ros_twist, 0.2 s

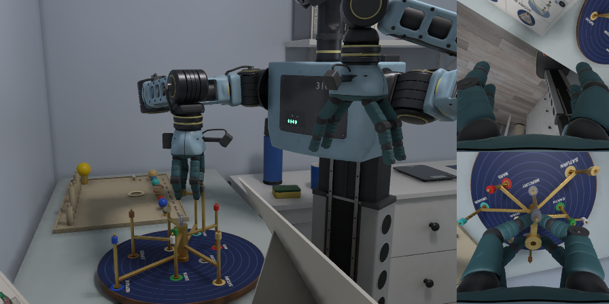R 442 -76 176, 0 -2 -100, 77 64 -1, 1, tips 19 -5 129, 19 12 130, -19 18 130, -19 -17 131. L 371 264 306, 0 0 -100, 0 -100 0, 112, tips 19 66 131, 19 -66 131, -19 -66 131, -19 66 131. Base. Camera 1007 615 448, -69 -70 -21, -71 70 0

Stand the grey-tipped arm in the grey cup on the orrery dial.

right_twist: {linear: {x: 0.000, y: 0.001, z: -0.079}, angular: {x: 0.03, y: 0.00, z: -0.03}}
right_gripper: {position: 0.000}
right_thumb: {thumb_x: 0.000, thumb_y: 0.000, thumb_z: 0.000}
right_index: {index_x: 0.000, index_y: 0.000, index_z: 0.000}
right_middle: {middle_x: 0.000, middle_y: 0.000, middle_z: 0.000}
right_ring: {ring_x: 0.000, ring_y: 0.000, ring_z: 0.000}
left_twist: {linear: {x: 0.000, y: -0.004, z: 0.001}, angular: {x: 0.00, y: 0.00, z: 0.00}}
left_gripper: {position: 0.112}
left_thumb: {thumb_x: 0.000, thumb_y: 0.000, thumb_z: 0.000}
left_index: {index_x: 0.000, index_y: 0.000, index_z: 0.000}
left_middle: {middle_x: 0.000, middle_y: 0.000, middle_z: 0.000}
left_ring: {ring_x: 0.000, ring_y: 0.000, ring_z: 0.000}
cmd_vel: {linear: {x: 0.000, y: 0.000}, angular: {z: 0.00}}
